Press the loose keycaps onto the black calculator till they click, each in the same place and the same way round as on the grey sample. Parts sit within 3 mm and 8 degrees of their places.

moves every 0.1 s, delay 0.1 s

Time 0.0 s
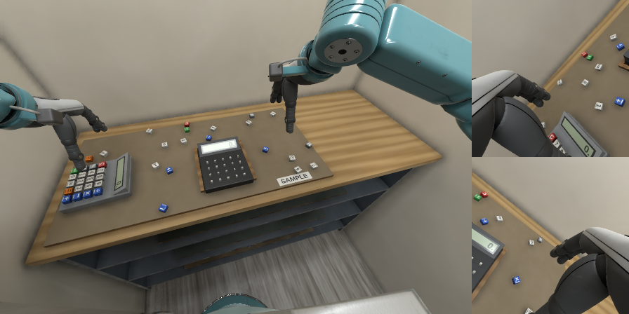C549 R527564342500600500487500599096t515488623i521606624m504606625e598538302 L419571323500600500513500401096t515512623i521394624m504394625e389576262 E493549

hold
Lm500502500
Li498500500m500519499
Li496500500m500544485
Li495500500m501555462
Lm502540457
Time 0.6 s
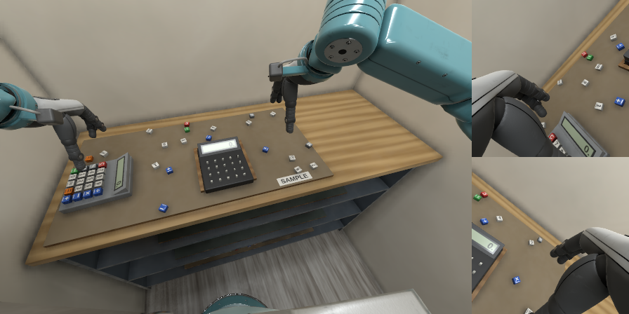C549 R527564342500600500487500599096t515488623i521606624m504606625e598538302 L419571323500600500513500401080t515512623i517394624m504440609e389576262 E493549

Li498500500m502517470
hold
Lm500501494
Lm500500495
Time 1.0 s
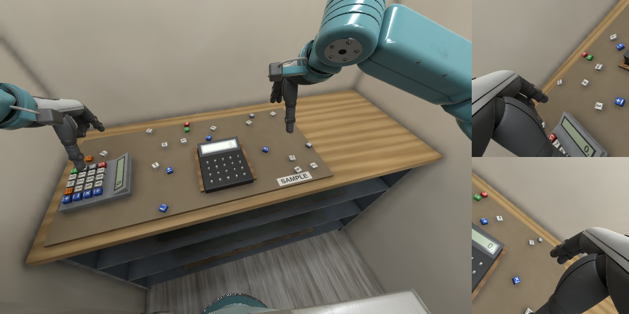C549 R527564342500600500487500599096t515488623i521606624m504606625e598538302 L419571323500600500513500401072t515512623i516395624m506457578e389576262 E493549

Rm500498500
Ri498500500m500481499
Ri496500500m500456485
Ri495500500m501445462
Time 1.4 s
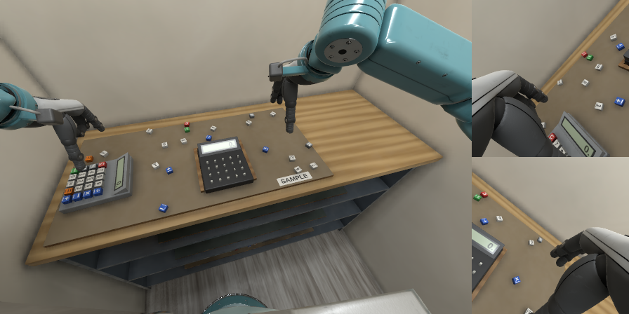C549 R527564342500600500487500599091t515488623i519605624m504583622e598538302 L419571323500600500513500401072t515512623i516394624m506456574e389576262 E493549

Rm502460457
Ri498500500m502483470
hold
Rm500499494
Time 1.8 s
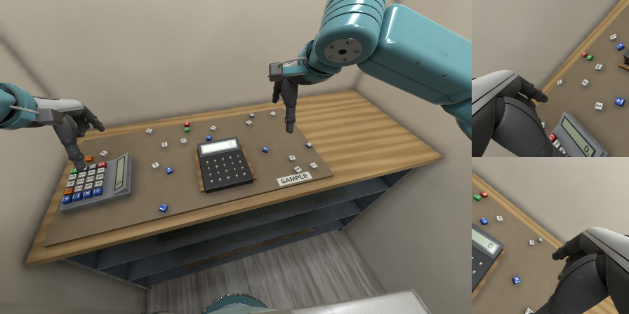C549 R527564342500600500487500599072t515488623i516605624m506544579e598538302 L419571323500600500513500401072t515512623i516394624m506456574e389576262 E493549

Rm500500495
L501501502t500494502i500505502
L503504505500499500500t500489501i500511501e499498500
L504506508500498500500t500489501i500511501e498496501
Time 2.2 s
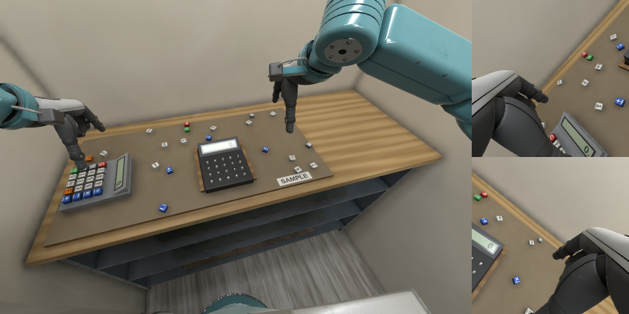C549 R527564342500600500487500599072t515488623i516605624m506544575e598538302 L420572324500600500513500401063t515507625i516401625m506456574e389576262 E493549

L504507510t500490500i500511497e498496501
L506510515500498500500t500491495i500512488e498495503
L509515520500497500500t500489489i500514483e498492505
L511518524500495500500t500488483i500511486e499491507
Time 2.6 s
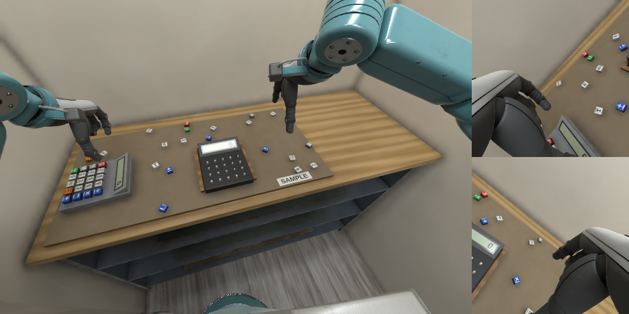C549 R527564342500600500487500599072t515488623i516605624m506544574e598538302 L423577330500600500517500401039t516492620i516419614m506456574e388573264 E493549

L511520525501495500500t501491486i501509493e506497509
L512522526501496500500t501491492i501503498e513505510
L513526528501496499500t500497497i500503500e518509512
L513528529501495500500t500496499
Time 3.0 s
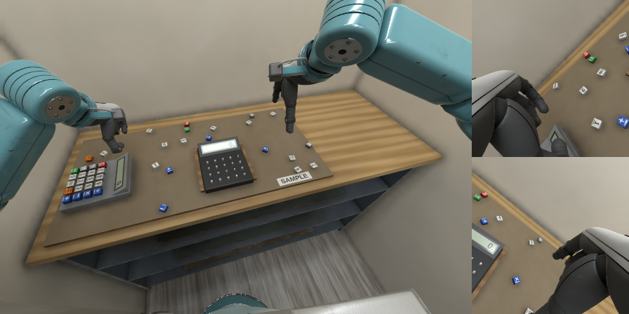C549 R527564342500600500487500599072t515488623i516605624m506544574e598538302 L428586341500600500523500403025t517481606i517427607m506456574e393574269 E493549

L514529529500494500500t499499500i500502500m500500499
L514528529500495500500t500499500i500501500m500500499
L514529529501495500500t500501500i500501500
L513529529501495500500t500498499i500503499m500500498
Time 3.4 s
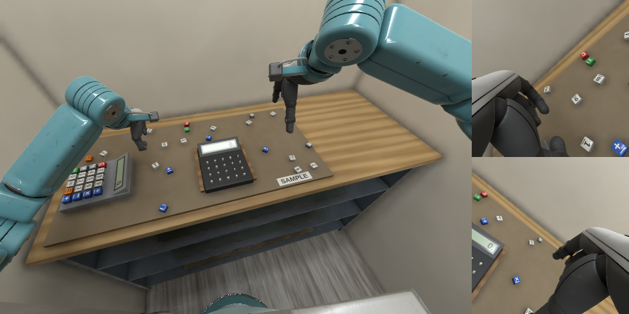C549 R527564342500600500487500599072t515488623i516605624m506544574e598538302 L433598353500600499531499405023t516480606i517428608m506456574e402577274 E493549

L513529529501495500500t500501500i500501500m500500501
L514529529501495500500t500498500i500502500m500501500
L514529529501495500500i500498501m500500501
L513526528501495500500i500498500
